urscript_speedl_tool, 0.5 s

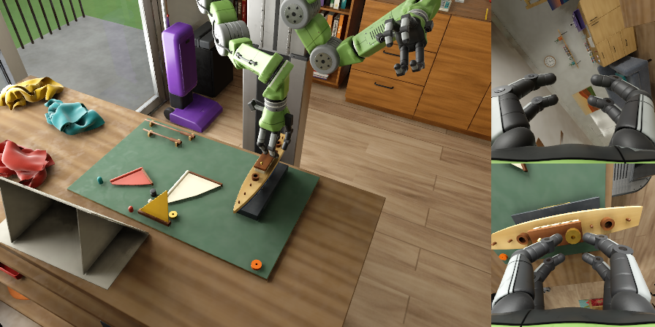R 95 771 877, 5 100 -3, 58 -1 81, 30, tips 18 -23 146, 18 22 147, -18 22 147, -18 -22 146. L 361 443 828, -45 9 -89, 48 86 -15, 46, tips 18 31 131, 18 -31 131, -18 -31 131, -18 31 131. Base. Camera 935, 1 69 72, 100 -1 0

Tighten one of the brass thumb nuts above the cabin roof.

speedl(in_tool([0.019, 0.030, -0.001, -0.13, 0.01, -2.11]), a=5) # right
rq_move(195) # right
set_thumb([0.000, 0.000, 0.000]) # right
set_index([0.000, 0.000, 0.000]) # right
set_middle([0.000, 0.000, 0.000]) # right
set_ring([0.000, 0.000, 0.000]) # right
speedl(in_tool([0.000, 0.000, 0.000, 0.00, 0.00, 0.00]), a=5) # left
rq_move(162) # left
set_thumb([0.000, 0.000, 0.000]) # left
set_index([0.000, 0.000, 0.000]) # left
set_middle([0.000, 0.000, 0.000]) # left
set_ring([0.000, 0.000, 0.000]) # left
set_base([0.000, 0.000, 0.000])
